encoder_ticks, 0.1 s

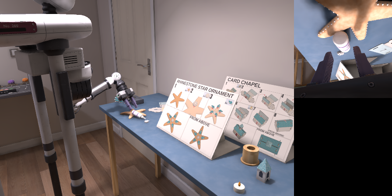R joints -86 58 73 102 81 97 -113, 662 162 66, 9 -63 -77, 99 13 1, 40. Torso joints 631. Base. Camera -177 -952 555, 62 72 -30, 75 -66 -4
1074,2710,2883,3209,2975,3152,761,40,631,0,0,2048

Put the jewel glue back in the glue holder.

1069,2690,2906,3210,2999,3136,771,40,631,0,0,2048
